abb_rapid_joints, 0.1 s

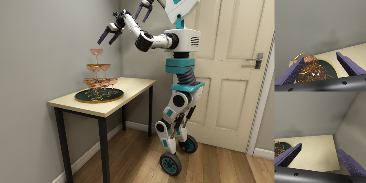R joints 145 -5 -82 51 -77 103 -123, 458 59 1384, 59 7 -80, 7 -100 -4, 128. L joints 122 101 -83 122 80 -82 29, 435 497 1165, 76 14 -64, 18 -98 0, 112. Torso joints 346. Base. Camera -525 1229 1114, 63 -73 -28, -76 -66 0
T_ROB_R: MoveAbsJ [144.9,-4.9,-82.0,51.1,-76.9,102.7,-122.6], vmax, fine, tool0;
T_ROB_R: g_MoveTo 128.0;
T_ROB_L: MoveAbsJ [121.7,101.1,-82.9,122.0,79.6,-82.1,29.4], vmax, fine, tool0;
T_ROB_L: g_MoveTo 112.1;
Set_torso [346.5];
Set_base [0.0,0.0,0.0];

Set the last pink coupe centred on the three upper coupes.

T_ROB_R: MoveAbsJ [145.1,-5.2,-82.0,50.4,-76.9,102.9,-123.0], vmax, fine, tool0;
T_ROB_L: MoveAbsJ [123.3,97.9,-82.4,129.6,79.5,-86.0,39.5], vmax, fine, tool0;
Set_torso [344.4];
Set_base [0.1,0.0,0.0];
